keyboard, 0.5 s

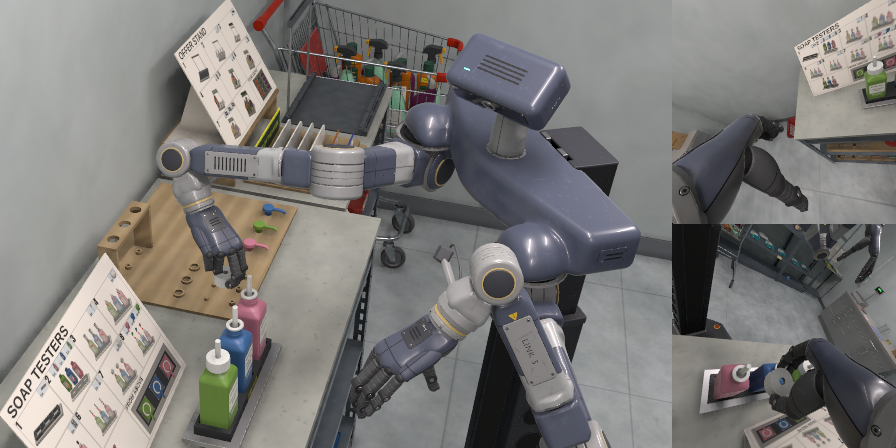R -144 1032 1297, 0 100 0, 68 0 -74, 35, tips 15 21 124, 24 71 125, 6 70 125, -10 42 56, -22 42 51. L 143 905 889, 0 100 0, 96 0 29, 96, tips 15 12 123, 21 -106 124, 4 -106 125, -13 -107 122, -28 -104 102. Base. Camera 1286, 4 57 82, 100 -6 0

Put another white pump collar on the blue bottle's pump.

R> a1 r2 s61 e12 x15
